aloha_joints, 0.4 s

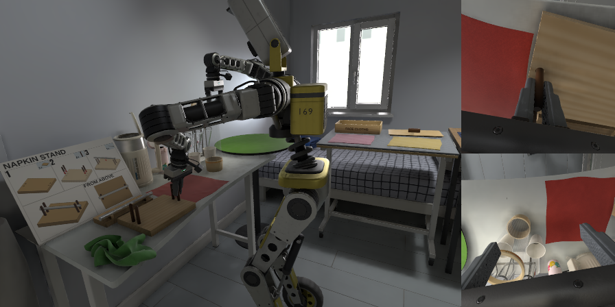R joints 116 43 -91 111 -66 98 -110, 374 -150 1107, 0 0 -100, 0 100 0, 110. L joints 84 47 -114 114 60 -60 67, 416 178 811, 24 -4 -97, 19 98 0, 11. Torso joints 411. Base. Camera -188 1001 1240, 39 -88 -28, -92 -38 -7
[1.464, 0.828, -1.981, 1.992, 1.042, -1.052, 1.162, 0.10, 2.021, 0.748, -1.589, 1.937, -1.156, 1.718, -1.925, 1.00, 0.411, 0.000, 0.000, 0.000]

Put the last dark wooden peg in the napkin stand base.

[1.481, 0.837, -1.972, 2.009, 1.061, -1.069, 1.156, 0.24, 1.968, 0.735, -1.662, 2.009, -1.233, 1.624, -1.591, 0.85, 0.411, 0.000, 0.000, 0.000]
